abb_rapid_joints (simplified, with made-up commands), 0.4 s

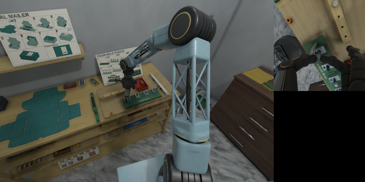R joints 21 40 36 106 -26 46 49, 689 77 907, -5 5 -100, 93 -36 -6, 7, tips 0 -18 158, 30 95 176, 0 12 160, -30 95 176. Torso joints 482. Camera 18 183 1636, 68 -18 -71, -25 -97 0
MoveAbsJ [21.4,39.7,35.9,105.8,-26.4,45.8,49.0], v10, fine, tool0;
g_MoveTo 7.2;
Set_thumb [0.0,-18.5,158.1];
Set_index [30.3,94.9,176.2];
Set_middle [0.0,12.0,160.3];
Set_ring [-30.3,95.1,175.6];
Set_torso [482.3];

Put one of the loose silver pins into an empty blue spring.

MoveAbsJ [21.6,40.8,36.2,106.1,-28.0,45.0,50.1], v30, fine, tool0;
g_MoveTo 0.0;
Set_thumb [0.0,-12.9,155.3];
Set_index [30.3,94.6,176.4];
Set_middle [0.0,2.7,155.1];
Set_ring [-30.3,95.1,175.5];
